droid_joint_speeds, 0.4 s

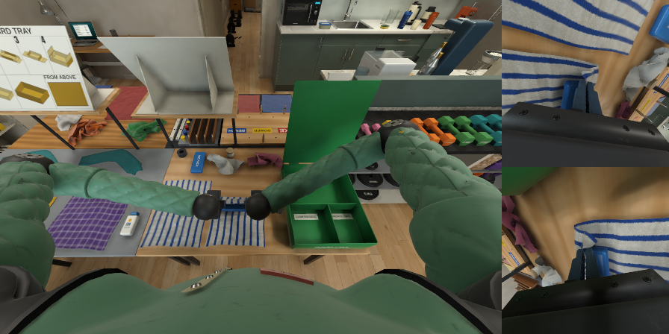R joints 72 28 -120 133 25 -88 28, 474 -22 59, 48 0 -88, -88 0 -48, 5. L joints 63 49 -112 138 16 -82 12, 475 150 59, 49 -1 -87, 87 0 49, 2. Torso joints 833. Base. Head 0 52. Camera 138 2 764, 61 0 -79, 0 -100 0

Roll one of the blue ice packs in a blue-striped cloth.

[-0.02, -0.01, -0.02, 0.00, -0.07, -0.03, 0.02, 0.95, -0.02, 0.00, -0.01, 0.00, -0.05, -0.01, 0.01, 0.95, 0.000, 0.000, 0.000, 0.000, 0.00, 0.00]
